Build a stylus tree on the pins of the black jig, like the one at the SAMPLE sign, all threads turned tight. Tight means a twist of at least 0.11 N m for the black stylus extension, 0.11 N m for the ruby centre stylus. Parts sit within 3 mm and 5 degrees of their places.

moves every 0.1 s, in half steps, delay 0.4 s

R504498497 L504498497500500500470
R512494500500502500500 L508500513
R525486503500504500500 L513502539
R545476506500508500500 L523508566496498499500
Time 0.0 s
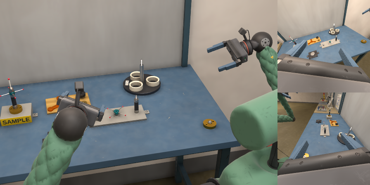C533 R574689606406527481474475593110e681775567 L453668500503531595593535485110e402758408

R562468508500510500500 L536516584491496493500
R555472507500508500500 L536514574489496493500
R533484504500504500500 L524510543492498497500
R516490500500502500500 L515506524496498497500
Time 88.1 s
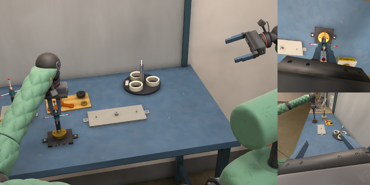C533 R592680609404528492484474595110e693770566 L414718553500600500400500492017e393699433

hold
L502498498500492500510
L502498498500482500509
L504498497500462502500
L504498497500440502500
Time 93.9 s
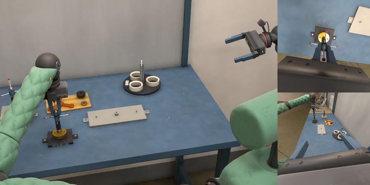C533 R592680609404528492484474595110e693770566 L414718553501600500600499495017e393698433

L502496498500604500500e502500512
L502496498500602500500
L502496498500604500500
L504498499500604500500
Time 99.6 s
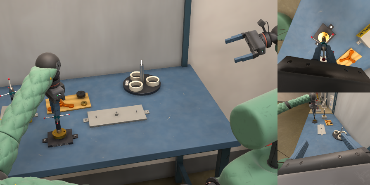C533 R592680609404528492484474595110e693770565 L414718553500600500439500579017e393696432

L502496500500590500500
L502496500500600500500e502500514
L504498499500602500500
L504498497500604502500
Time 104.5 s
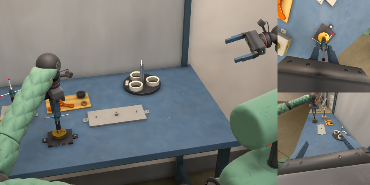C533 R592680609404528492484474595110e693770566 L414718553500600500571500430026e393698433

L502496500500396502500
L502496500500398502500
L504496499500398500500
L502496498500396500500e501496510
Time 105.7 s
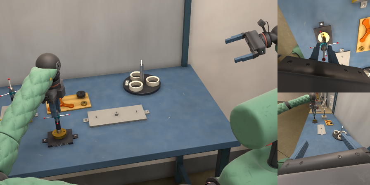C533 R592680609404528492484474595110e693770565 L414718553500600500501500600026e393696432

L504496499500484500500
hold
hold
L502496498500502500474
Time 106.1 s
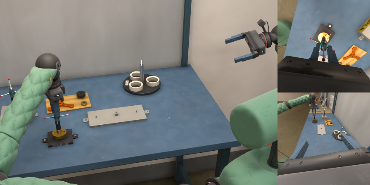C533 R592680609404528492484474595110e693770565 L414718553500600500442500581026e393696432

hold
hold
hold
L504496499500504500500
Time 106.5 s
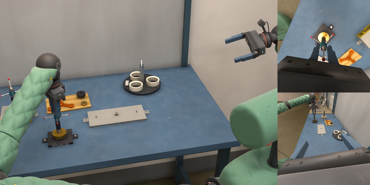C533 R592680609404528492484474595110e693770565 L414718553500600500439500579026e393696432

L504496499500532500500
L504496497500564500500
L502496498500586500500e502500512
L502496500500596500500
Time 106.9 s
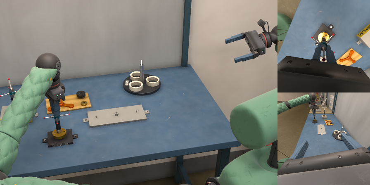C533 R592680609404528492484474595110e693770565 L414718553500600500440500580017e393696432

L502496500500602500500
L504496499500604500500
L504496497500604500500e502500512
L504496497500602500500
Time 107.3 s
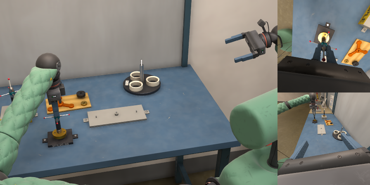C533 R592680609404528492484474595110e693770566 L414718553500600500487500599017e393696432

L502496498500602500500
L502496498500604500500
L502496498500606500500e502500512
L504496497500602500500
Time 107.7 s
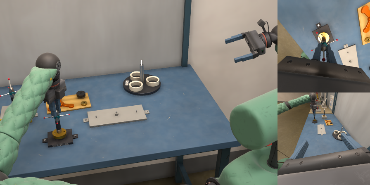C533 R592680609404528492484474595110e693770566 L414718553500600500560500580017e393696433

L504496499500602500500
L502496500500602500500
L502496498500604500500e502500512
L502496498502604500500
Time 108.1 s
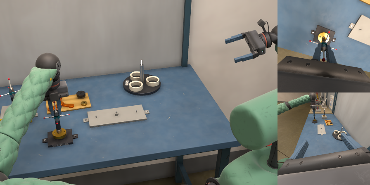C533 R592680609404528492484474595110e693770566 L414718553500600500599500514017e393697433

L502496498500604500500
L502496500500602500500
L504496499500600500500
L504496499500602500500e502498514
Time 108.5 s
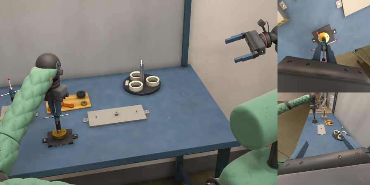C533 R592680609404528492484474595110e693770566 L414718553500600500580500440017e393698433

L504496497500604500500
L502496498500604500500
L502496498500602500500
L502496500500602500500e502500514
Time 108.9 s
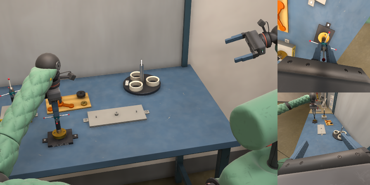C533 R592680609404528492484474595110e693770566 L414718553500600500515500401017e393698433

L502496500500604500500
L502496500500602500500
L504496497500594500500
L504496497500576500500
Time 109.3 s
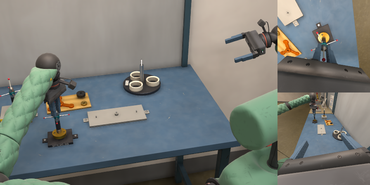C533 R592680609404528492484474595110e693770566 L414718553500600500441500419017e393699433

L502496500500546500500
L502496500500514500500
hold
hold
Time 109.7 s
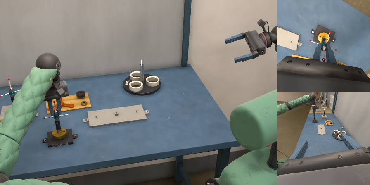C533 R592680609404528492484474595110e693770566 L414719553500600500402500479017e393700434

L504496497500492500510
L504496497500482500509e501494510
L502496500500464502500
L502496500502442502500
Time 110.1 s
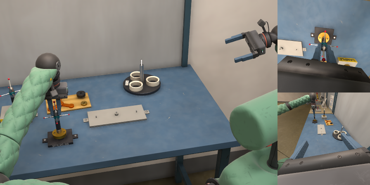C533 R592680609404528492484474595110e693770566 L414718553500600499400500491017e393700434

L504496497502422500500
L502496498500406500500
L502496500500400500500e502496512
L504496499500398500500
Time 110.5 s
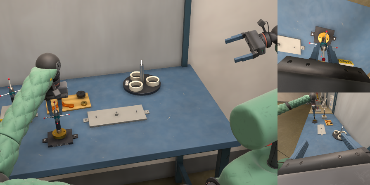C533 R592680609404528492484474595110e693770566 L414719553500600499404500471026e393699433

L504494497500398500500
L502496498500398500500
L502496498500398500500e501498508
L502496500500398500500
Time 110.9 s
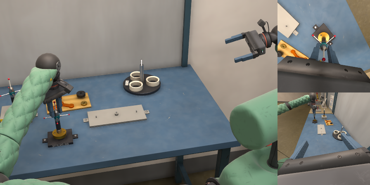C533 R592680609404528492484474595110e693770566 L414719553500600500447500415026e393699433

L504496499500396500500
L504498497500398500500e501496510
L502496498500396502500
L502494498500396502500
